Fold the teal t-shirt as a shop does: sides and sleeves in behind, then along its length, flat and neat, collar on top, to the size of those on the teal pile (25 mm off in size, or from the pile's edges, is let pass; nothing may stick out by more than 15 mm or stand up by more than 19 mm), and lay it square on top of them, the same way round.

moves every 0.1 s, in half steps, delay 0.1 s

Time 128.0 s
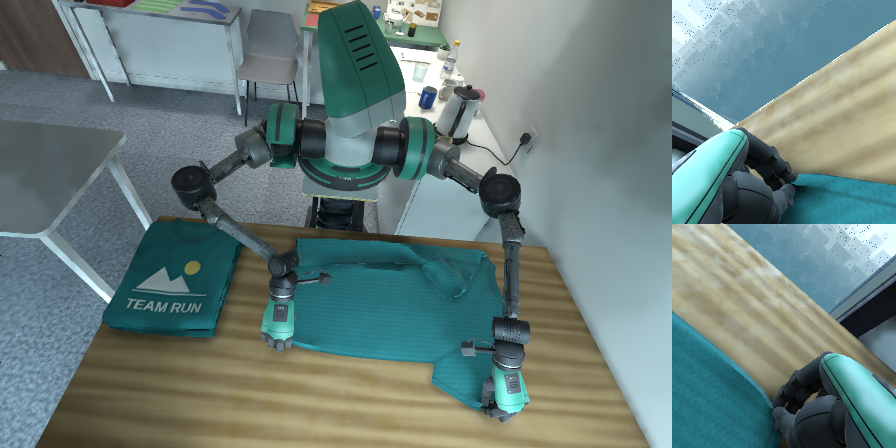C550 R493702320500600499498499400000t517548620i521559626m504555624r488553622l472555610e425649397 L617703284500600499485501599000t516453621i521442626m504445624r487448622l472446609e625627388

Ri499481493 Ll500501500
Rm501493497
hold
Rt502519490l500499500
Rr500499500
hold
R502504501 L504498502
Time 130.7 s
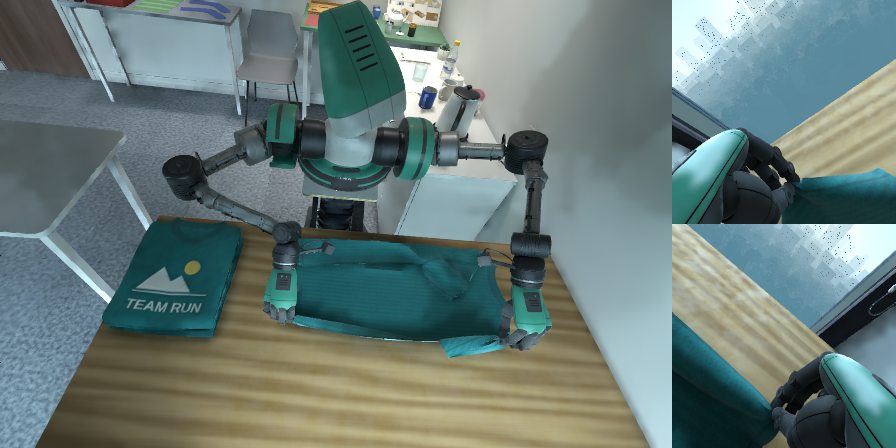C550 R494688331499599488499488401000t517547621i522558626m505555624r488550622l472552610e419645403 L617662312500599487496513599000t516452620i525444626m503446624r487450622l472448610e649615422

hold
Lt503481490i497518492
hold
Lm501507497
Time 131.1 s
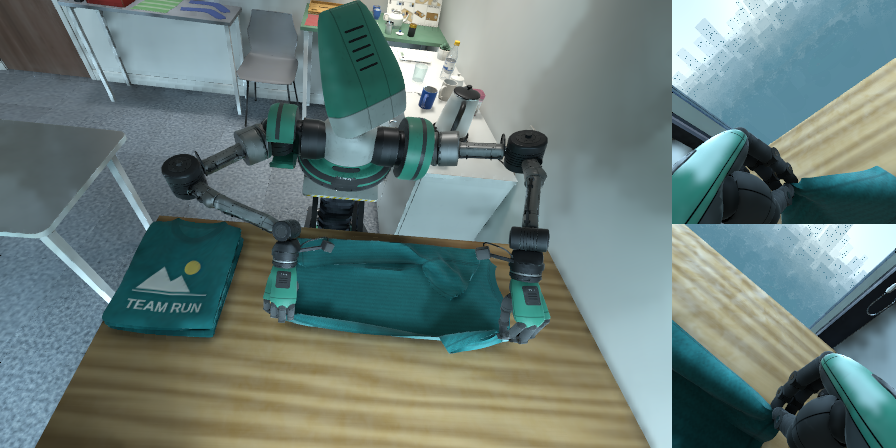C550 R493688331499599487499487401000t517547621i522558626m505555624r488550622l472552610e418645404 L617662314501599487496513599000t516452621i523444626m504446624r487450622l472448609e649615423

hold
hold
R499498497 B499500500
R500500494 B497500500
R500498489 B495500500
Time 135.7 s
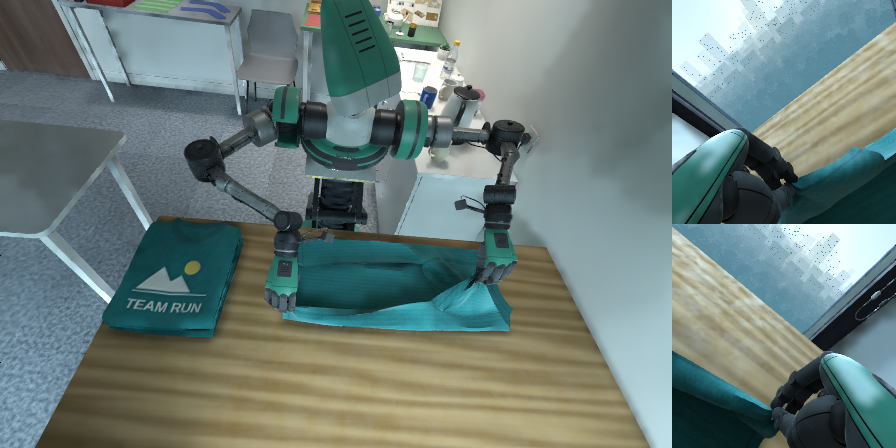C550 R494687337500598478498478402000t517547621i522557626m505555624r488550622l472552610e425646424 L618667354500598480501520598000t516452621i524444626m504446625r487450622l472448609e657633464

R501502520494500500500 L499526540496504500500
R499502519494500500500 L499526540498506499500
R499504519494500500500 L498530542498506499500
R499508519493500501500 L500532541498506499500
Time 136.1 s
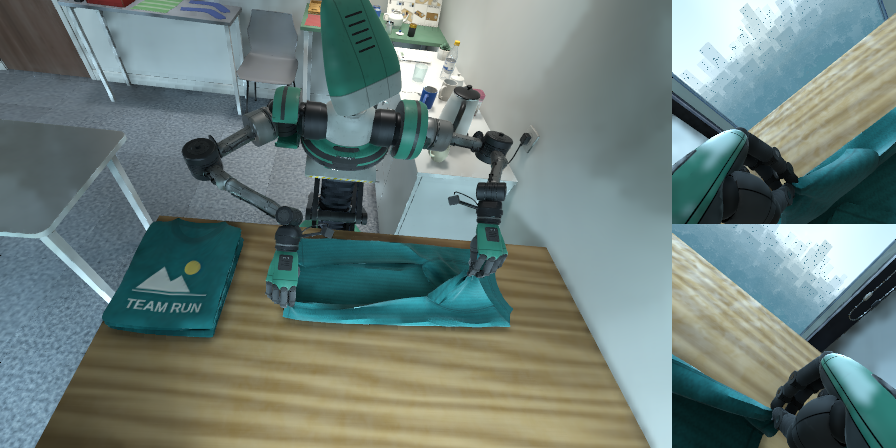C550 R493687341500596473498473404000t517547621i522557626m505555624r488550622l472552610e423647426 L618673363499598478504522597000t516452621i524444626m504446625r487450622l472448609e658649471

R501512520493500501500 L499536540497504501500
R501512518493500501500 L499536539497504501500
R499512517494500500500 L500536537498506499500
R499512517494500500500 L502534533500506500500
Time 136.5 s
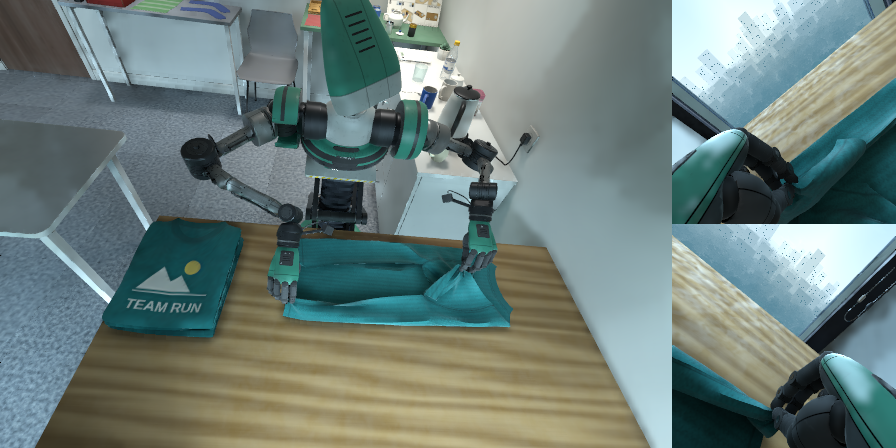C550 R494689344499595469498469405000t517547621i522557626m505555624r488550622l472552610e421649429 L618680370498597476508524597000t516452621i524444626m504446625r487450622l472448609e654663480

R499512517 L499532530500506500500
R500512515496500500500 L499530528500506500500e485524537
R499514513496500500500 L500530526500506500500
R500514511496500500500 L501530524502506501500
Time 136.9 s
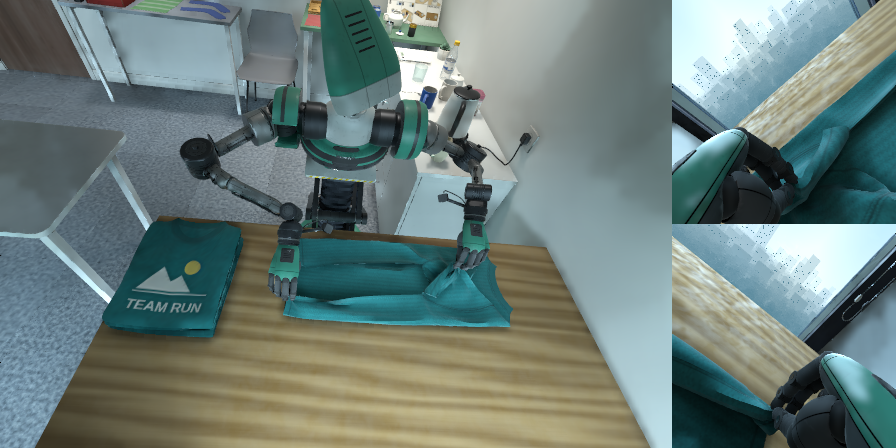C550 R493692347499594465498465406000t517547621i522557626m505555624r488550622l472552610e420650430 L618687376497597476512524596000t516452621i524444626m504446625r487450622l472448609e651669488

R500514511 L500526522
R501512509497500501500 L499522517500504500500
R501512509497500501500 L500520515500504500500
R501510507496500498500 L501518513500504500500
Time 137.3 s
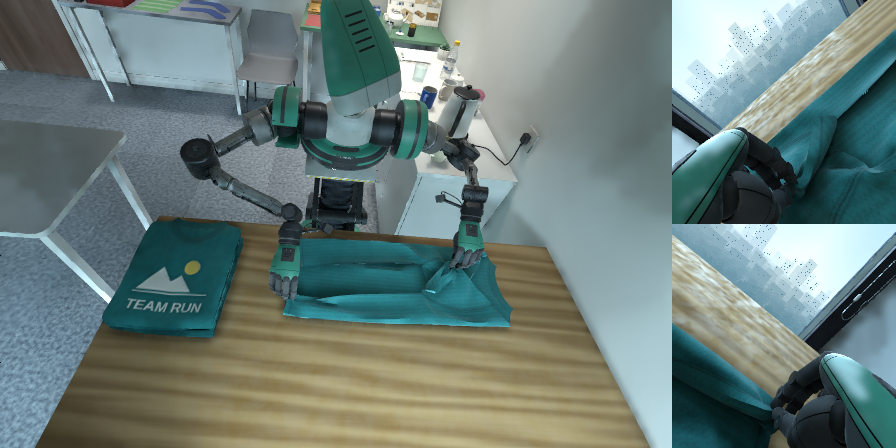C550 R494695349499593463498463407000t517547621i522557626m505555624r488550622l472552610e419652431 L618692380496597476515524596000t516452621i524444626m504446625r487450622l472448609e648672493

R500506504498500499500 L501512509
hold
hold
hold
hold
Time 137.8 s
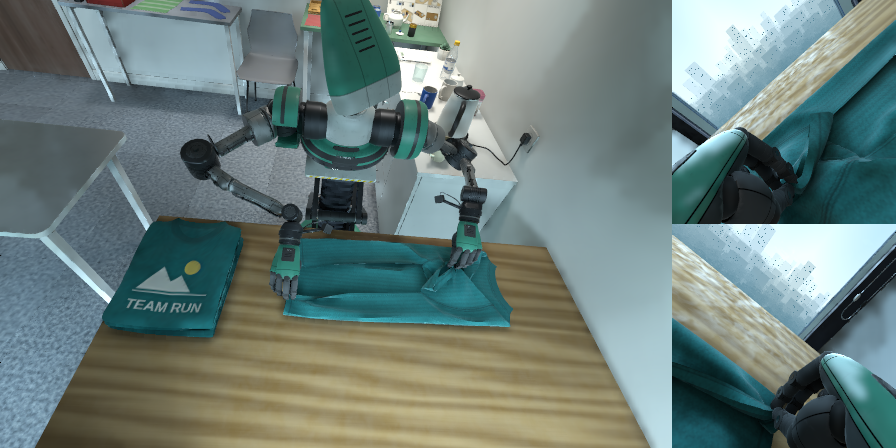C550 R494696349499593463498463407000t517547621i522557626m505555624r488550622l472552610e419652432 L619694381496597476515524596000t516452621i524444626m504446625r487450622l472448609e647673495

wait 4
Le510480502
Le520456504
Le524444504
Le523444503
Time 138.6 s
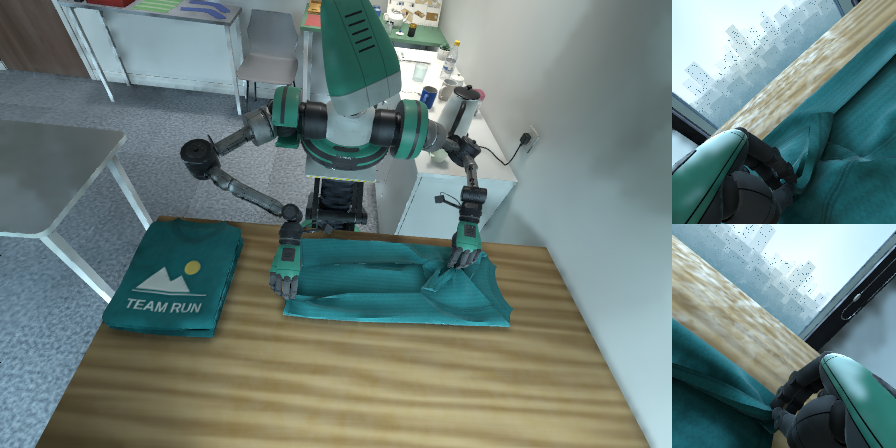C550 R494696349499593462498462407000t517547621i522557626m505555624r488550622l472552610e419652432 L619694381496597476515524596000t516452621i524444626m504446625r487450622l472448609e650666495

Le519448501
Le516450502
Le514448497
L501500503e511456500
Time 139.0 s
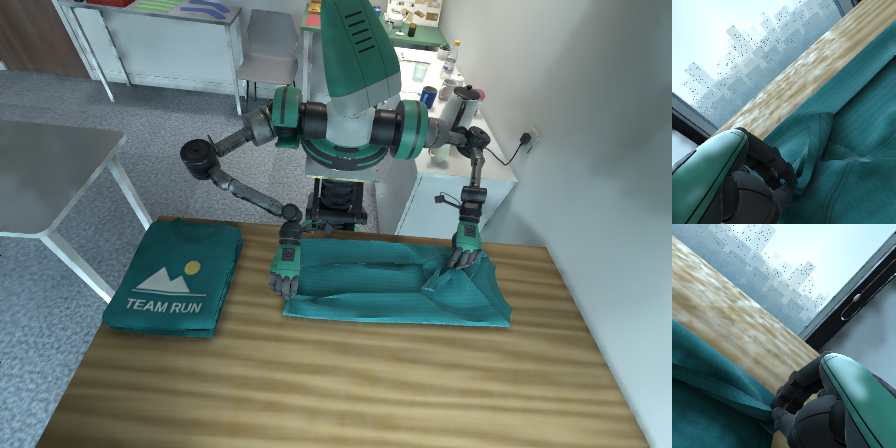C550 R494696349499593463498462407000t517547621i522557626m505555624r488550622l472552610e419652432 L618694381496597476515524596000t516452621i524444626m504446625r487450622l472448609e654655495

Le506470500
hold
hold
L500500500
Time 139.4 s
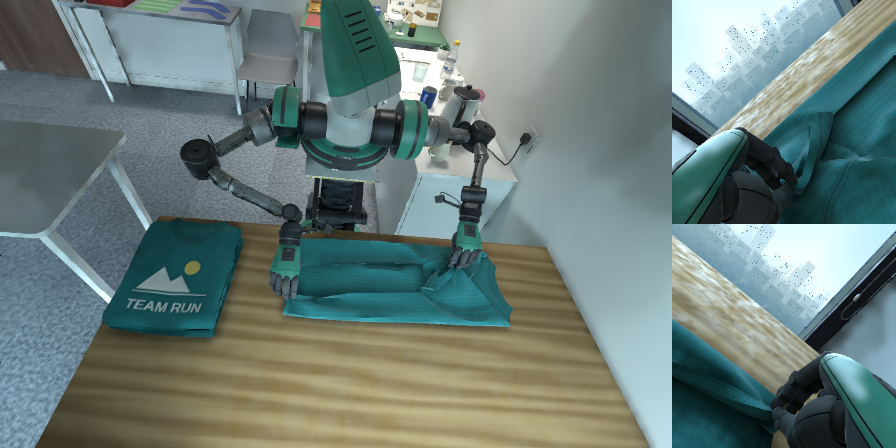C550 R494696349499593463498463407000t517547621i522557626m505555624r488550622l472552610e419652432 L618694381496597476515524596000t516452621i524444626m504446625r487450622l472448609e655651495

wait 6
R499502502502500501500 L501502503
R500502504504500500500 L500504506e496508505
R500504506504500500500 L499506508502500501500e495514507
R499504508504500500500 L499508508503500499500e495518507
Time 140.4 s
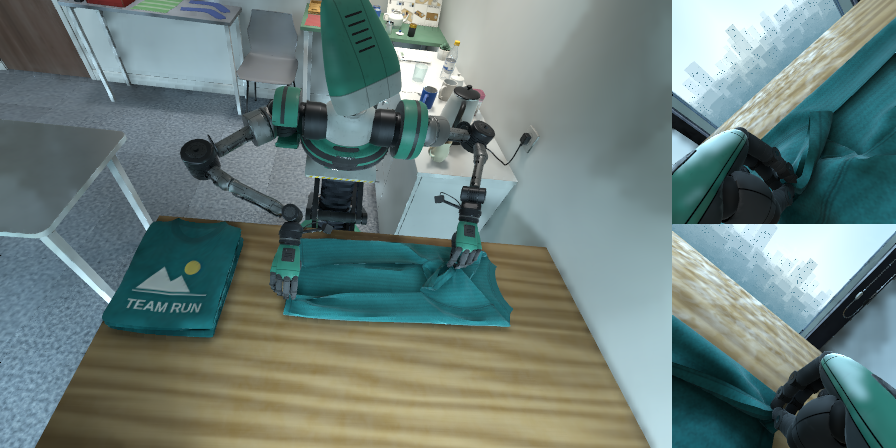C550 R494696350499593464498464407000t517547621i522557626m505555624r488550622l472552610e419652432 L619694382496597477515524596000t516452621i524444626m504446625r487450622l472448609e654653496

R499506508506500500500 L501510509e494516508
R501506509509500499500 L501510509503500499500e494516508
R501506507507500499500 L501508509e495510507
R501506509506500500500 L498510510e493512506
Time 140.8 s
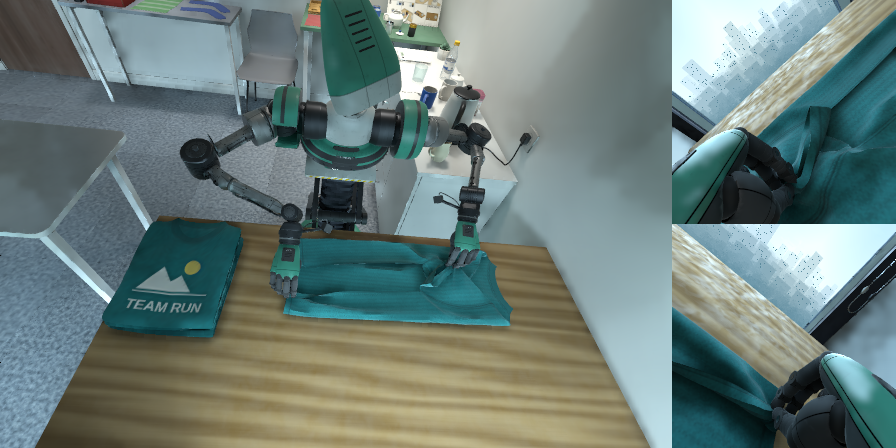C550 R494698352500595469498469405000t517547621i522557626m505555624r488550622l472552610e419652432 L619697384497598478515522596000t516452621i524444626m504446625r487450622l472448609e653656497

R500504506506500500500 L499508508503502499500e494514504
R500502506 L500506506e494516504
L500504504502500501500
hold
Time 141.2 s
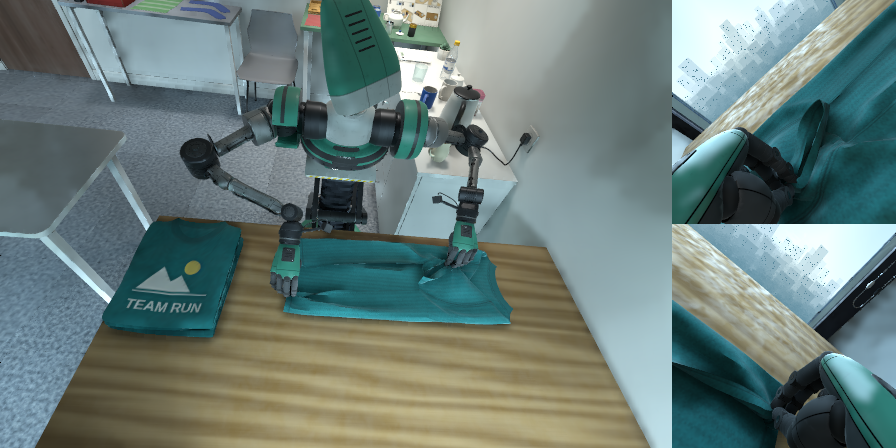C550 R494698353499596472498472404000t517547621i522557626m505555624r488550622l472552610e419651432 L619698385497598479516521596000t516452621i524444626m504446625r487450622l472448609e652658498

R500500500
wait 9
R499500502502500501500
Rt501513494i498486494m500495498r500502500l500502500 L501498503t502487494i496514495m500505498r500499500l500499500
R500500504503500499500t499499501i499495498m500501500r500507500l500506500 L500498504503500499500t500502501i497504498m500498500r500493500l500494500
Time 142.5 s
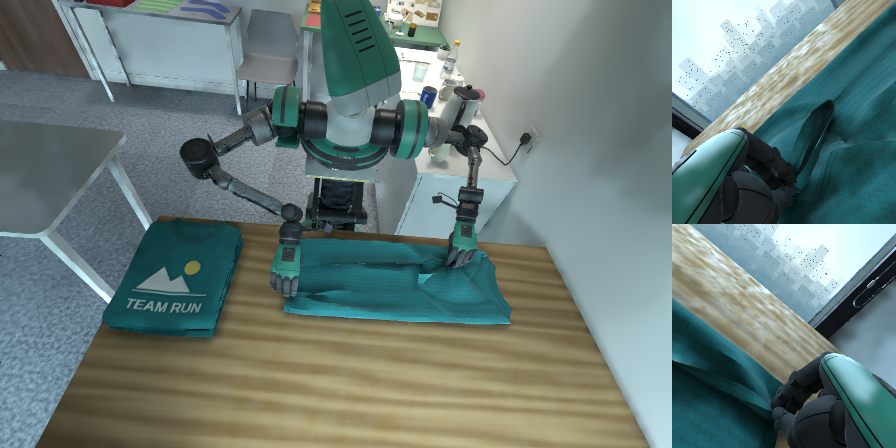C550 R494699353499596473498473404000t517547621i522557626m505555625r488551622l472553610e419651432 L618698385497598480516521597000t515452621i523444626m504446625r487450622l472448609e652658498

R500500504503500499500t498489503i499500499m500504500r500508500l500507500 L501500507t500511503i498499499m500497500r500492500l500495500
R500498506t498482504i500506500m500510501r500509499l500509500 L500500506t500519504i499493500m500490501r500488500l500488500
R500498506502500501500t499487503i500503500m499505501r500504500l500504500 L501500507502500501500t501514503i499498499m500496500r500496500l500495500
R500498506t500489501i500507500m500507500r500507500l500508500 Lt500512501i500493500m500493500r500493500l500493500
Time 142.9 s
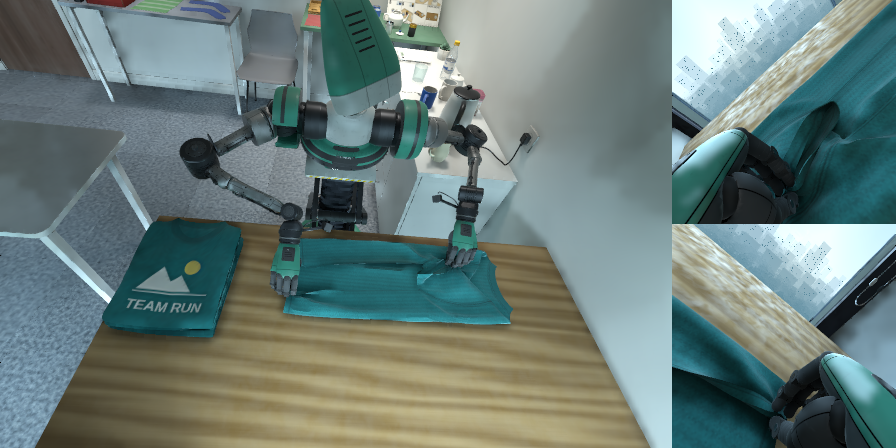C550 R494699354499597474498474403014t515533624i521561625m504562625r488560621l472562609e419651432 L619698386497598481516519597013t515467624i521439625m504439625r487439621l472438610e652659499

R500500506t500498500i500502500m500501500r500503500l500504500 L502498505t500502500i500498500m500499500r500498500
R500500506503500499500t500495500i500506500m500505500r500507500l500507500 L500498506503500499500t500505500i500494500m500494500r500493500l500493500
R501500509t500499500i500502500m500501500r500503500l500502500 L499500508t500501500i500498500m500497500r500497500l500496500
R501498509t500496500i500504500m500503500r500504500l500504500 L499500508t500503500i500496500m500496500r500496500l500496500
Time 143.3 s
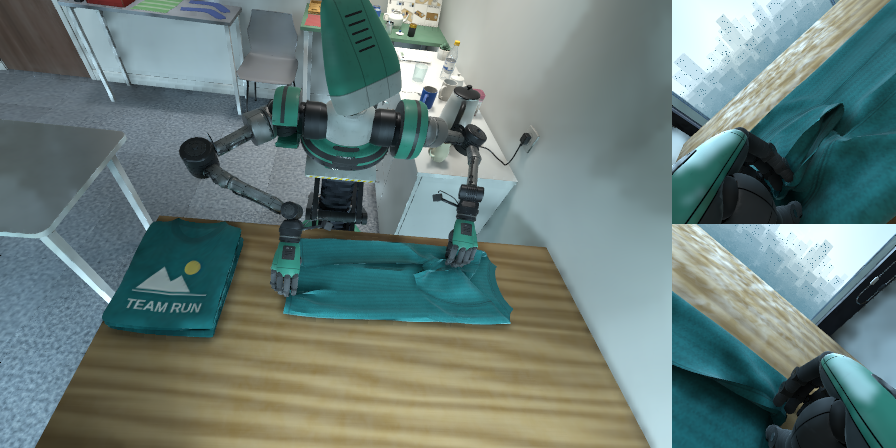C550 R494699356500597475498475403023t515528625i521565625m504566625r488566621l472568610e418651432 L619698388497598483516518597023t515472624i521435625m504434625r487434621l472432610e651659500

R501500509502500501500t500498500i500502500l500502500 L501500509502498501500t500502500l500498500
R500498511m500502500r500502500 L503498510503498499500
R500498511503500499500t500499500i500501500 L503498510503498499500
R501498513503500499500 L502496512503498499500
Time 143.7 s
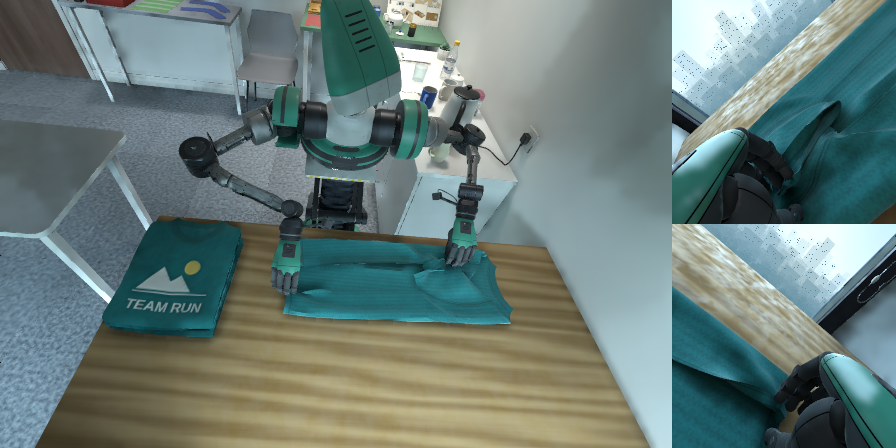C550 R494698358500597476498476403026t515526624i521567625m504567625r488568621l472570610e418651433 L619698390498599484515516597026t515474624i521432625m504432625r487432622l472430610e651659501

R501498513t500499500m500501500l500501500 L501496513t500501500m500499500r500499500l500499500
R501496513504500502500 L500496511502498501500
R499496513i500501500r500501500 L499496508502496501500i500499500
R500494511 L500494506503496499500
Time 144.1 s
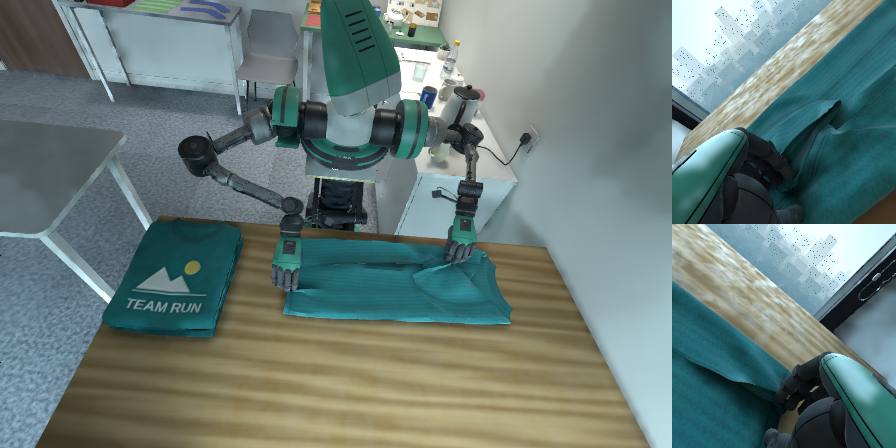C550 R494698360499598478498478402028t515526624i521568625m504568625r488568621l472570610e417650434 L619697392498599485513515598027t515474624i521432625m504432625r487431622l472430610e650660503

R499494508503498499500t500499500m500501500l500501500 L500494504503496499500t500501500l500499500
R499490508504494500500 L499490502504496500500
R497486507504492500500i500501500r500501500 L497486501504496500500t500501500i500499500m500499500r500499500l500499500
R497480507503494499500t500499500 L497482501504496500500
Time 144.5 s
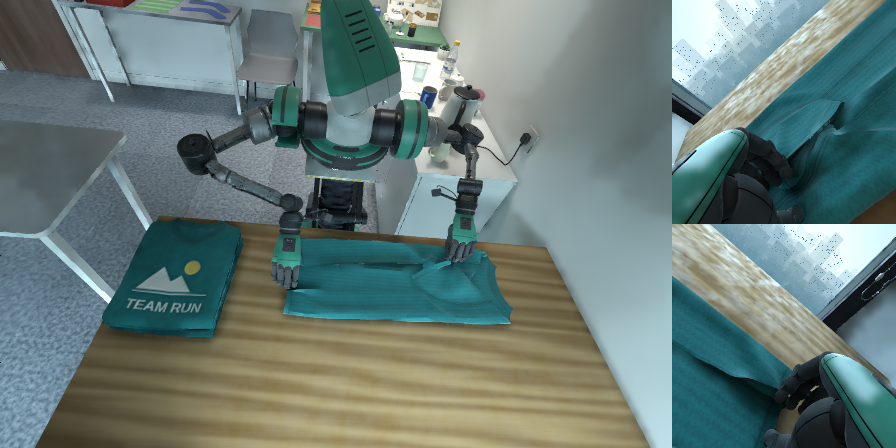C550 R493696362500598481501481402029t515525624i521569625m504569625r488569621l472571610e416649435 L619695393499599488510512599029t515475624i521431625m504431625r487431622l472429610e650659502

R497476507503494499500t500499500i500501500m500501500r500501500l500501500 L497478501503494499500t500501500m500499500r500498500l500499500
R495472507504492502500 L497474501503494499500
R495470507504492502500t500498500i500501500m500501500r500501500l500502500 L497472501504494500500t500502500i500499500m500499500l500498500
R496466505504492500500m500501500 L497470501504494502500
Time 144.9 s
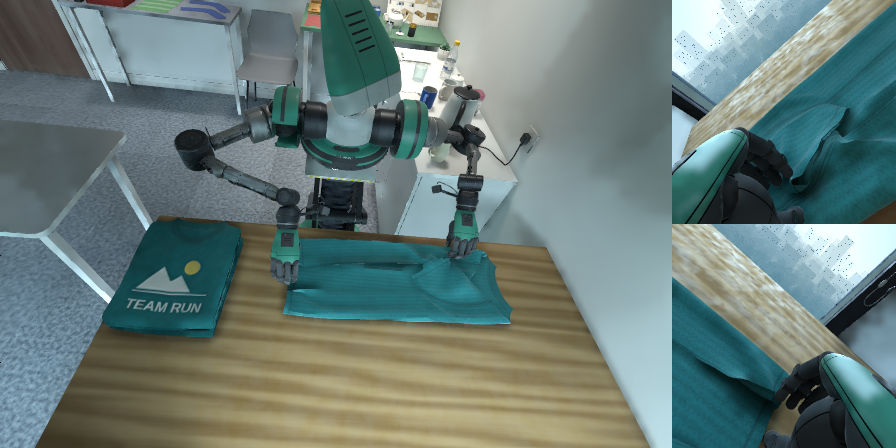C550 R493691364501599483506483402031t515524624i521570625m504570625r488570621l472572610e414647437 L618691393500600490506510599031t515476624i521430625m504430625r487429622l472428610e651659500

R494464504504494500500i500501500m500501500r500502500 L497466501504494502500i500498500m500498500r500499500
R492460503504494500500i500501500m500501500r500501500 L496462500504496500500i500499500
R494460504503494499500 L496464500504496500500
R497474503503494499500 L498478499
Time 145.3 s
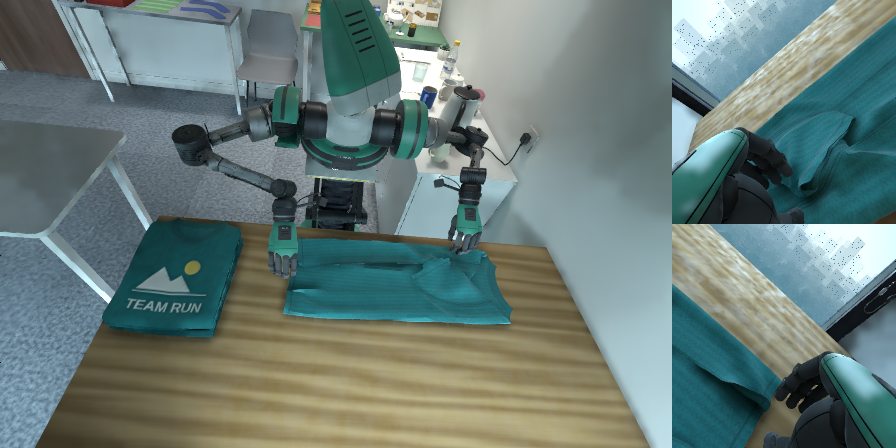C550 R492684365502599486511485402033t514523624i521571625m504571625r488572621l472573610e413644439 L618683393500600493503507600033t515477624i521429625m504429625r487428622l472427610e653658496

L500492500
hold
hold
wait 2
B499497503
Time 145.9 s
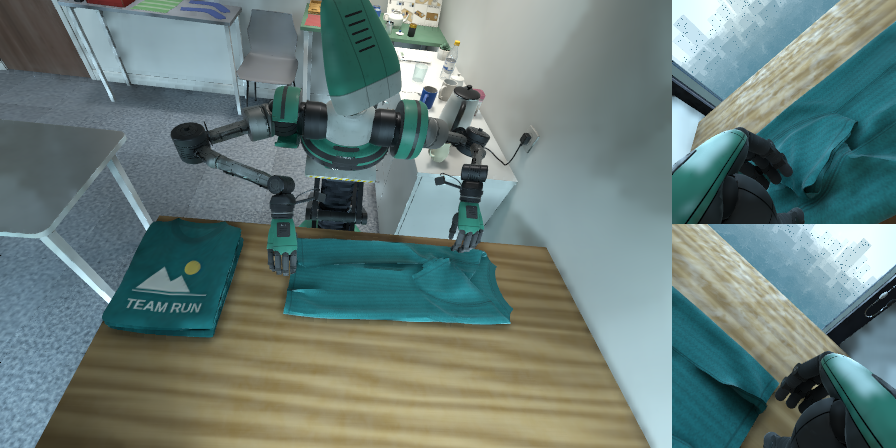C550 R491682365502599486512486402034t514523624i521571625m504571625r488572621l472573610e413643439 L618683393500600493502507600033t515477624i521429625m504428625r487428622l472427610e653658496

B497491509
B495484516
B493478522
B491472527
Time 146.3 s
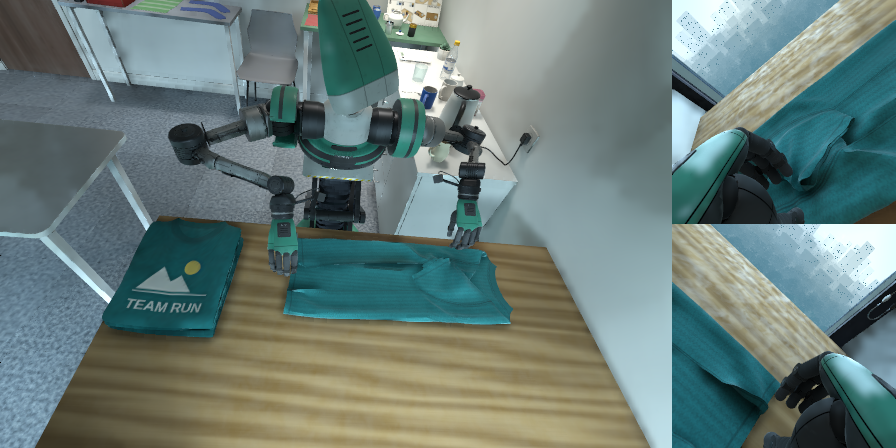C550 R491682365503599486516486402034t514523624i521571625m504571625r488572621l472573610e409643436 L616683398500600493499507600033t515477624i521429625m504428625r487428622l472427610e648658502

L497498501 B489466533
B488461539
B487456544
B486452548
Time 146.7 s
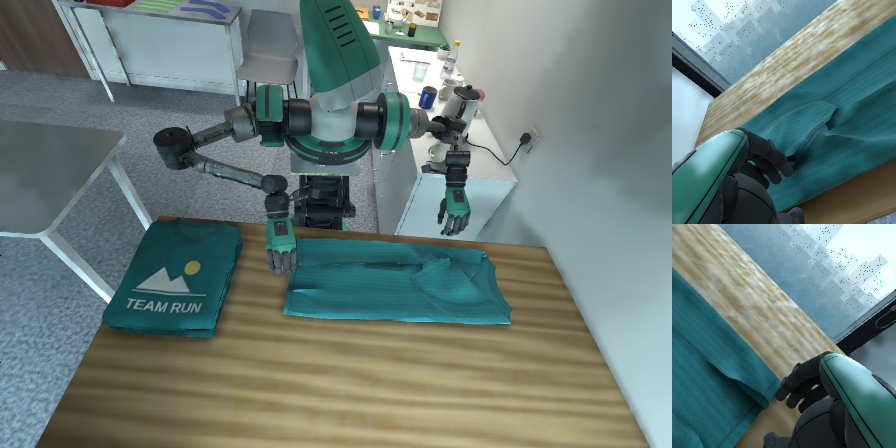C550 R490682367504599487526486404034t514523624i521571625m504571625r488572621l472573610e401643429 L611683413500600493488507599033t515477624i521429625m504428625r487428622l472427610e631658519

B484448552
B484445555
B483442557
B483441558
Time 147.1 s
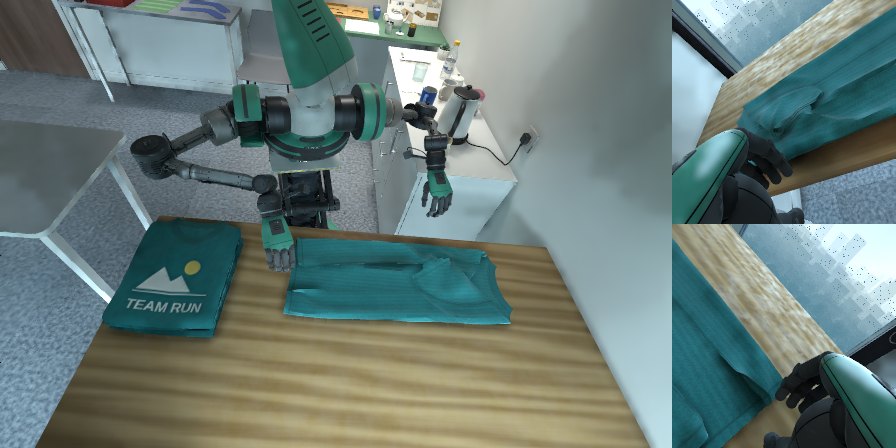C550 R488682369506599487540486410034t514523624i521571625m504571625r488572621l472573610e390643416 L600683433501600493473507596033t515477624i521429625m504428625r487428622l472427610e604658541

B483441559
B483441559
B483441558
B483442557
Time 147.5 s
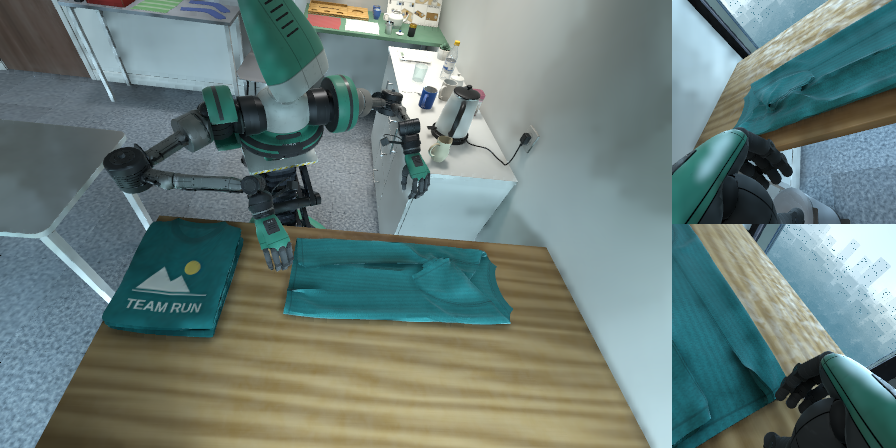C550 R485682370508599489555486418034t514523624i521571625m504571625r488572621l472573610e381643401 L585683452503600494457507590033t515477624i521429625m504428625r487428622l472427610e571658560

B484445554
B485448551
B486452548
B487456544
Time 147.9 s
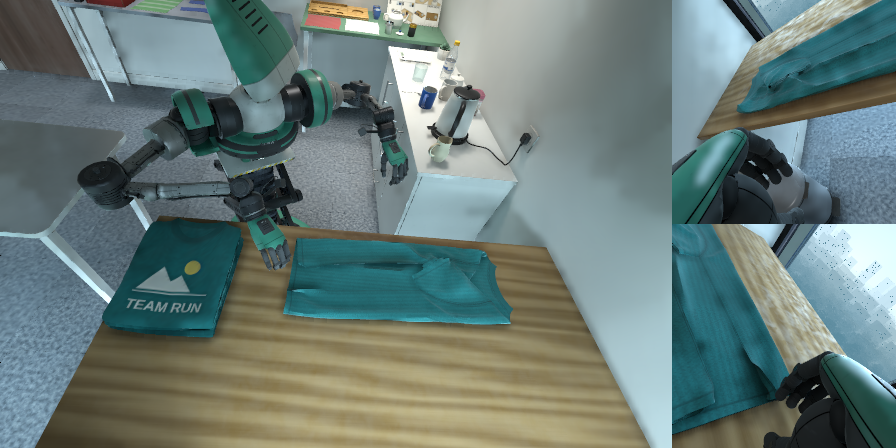C550 R482682371510599490567486427034t514523624i521571625m504571625r488572621l472573610e375643386 L569682467504600494444507583033t515477624i521429625m504428625r487428622l472427610e539658571

B488462539
B489467533
B491472528
B493478522
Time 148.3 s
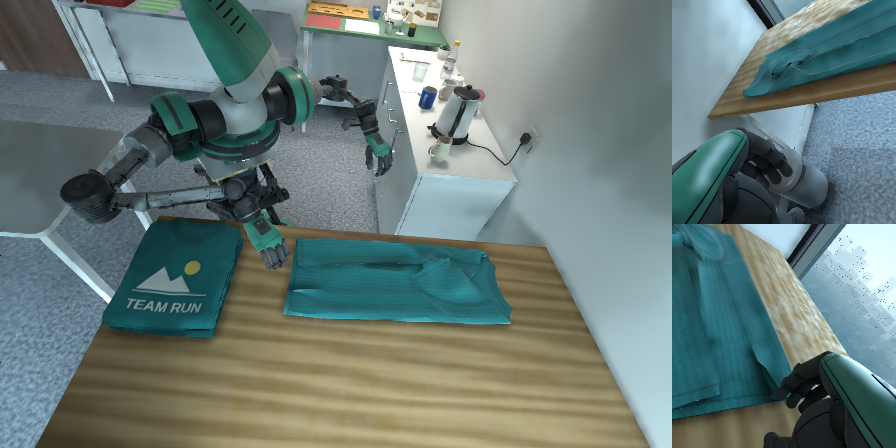C550 R481682371511599491573486434034t514523624i521571625m504571625r488572621l472573610e373643375 L557682475504600494436507577033t515477624i521429625m504428625r487428622l472427610e517658576

B495485515
B497492508
hold
hold
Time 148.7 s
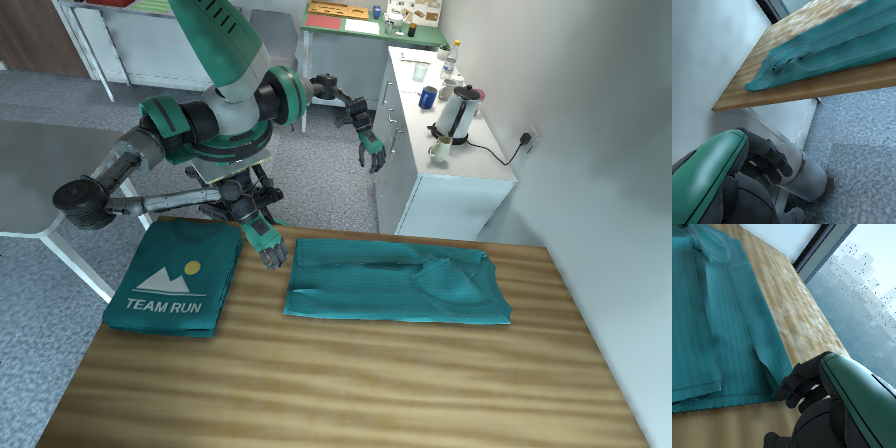C550 R480682371511599491575486436034t514523624i521571625m504571625r488572621l472573610e372643372 L554682478505600495434507575033t515477624i521429625m504428625r487428622l472427610e511658577

hold
hold
hold
hold
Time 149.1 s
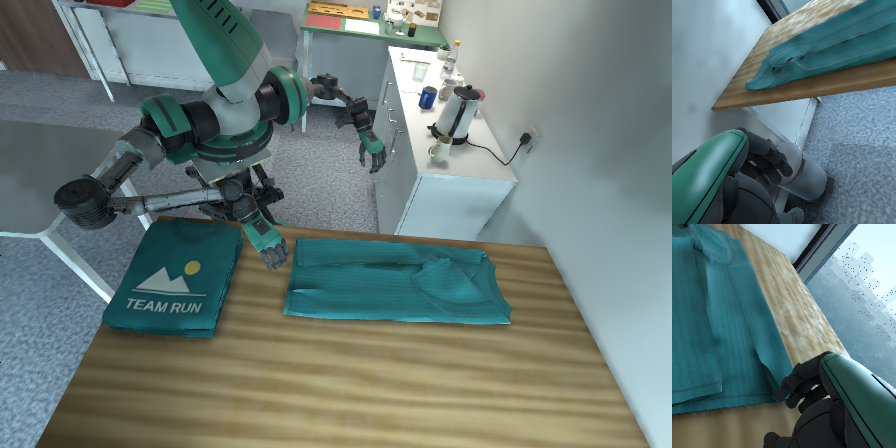C550 R480682371511599491575486436034t514523624i521571625m504571625r488572621l472573610e372643372 L554682478504600495434507575033t515477624i521429625m504428625r487428622l472427610e511658577

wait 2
R499500502
R500502504504500500500
R500506511511502500500
R500510515515502500500
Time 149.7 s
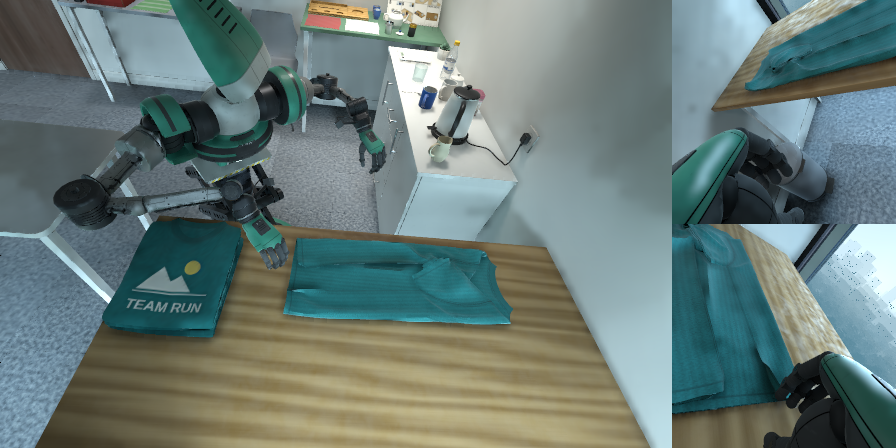C550 R480683372511599495575488435034t514523624i521571625m504571625r488572621l472573610e372643372 L554683478504600495434507575033t515477624i521429625m504428625r487428622l472427610e511658577

R499514523522504500500
R498516527529506499500e497498501
R499516534533506498500e497496501
R499516539539508499500e496496500
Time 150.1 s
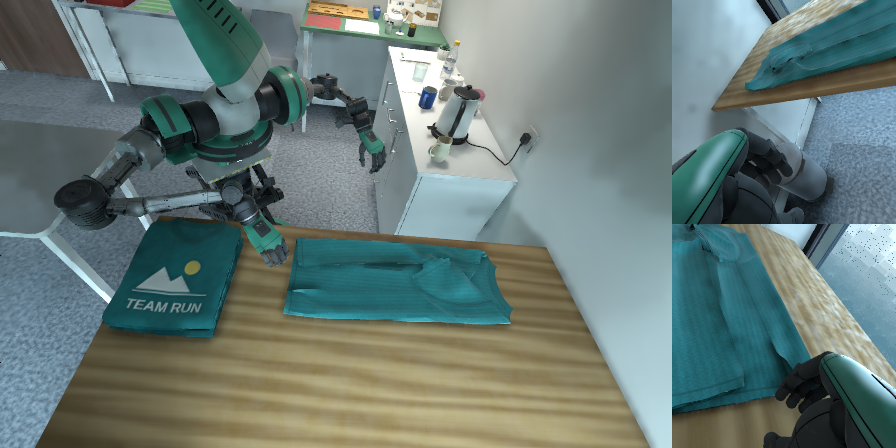C550 R480686379511599513573500432034t514523624i521571625m504571625r488572621l472573610e372643372 L554683478504600495434507575033t515477624i521429625m504428625r487428622l472427610e511658577

R500516548546510499500e500500500
R500512552550514499500e497502501
R501506555555516499500e497502501
R502498557560518501500e496500500
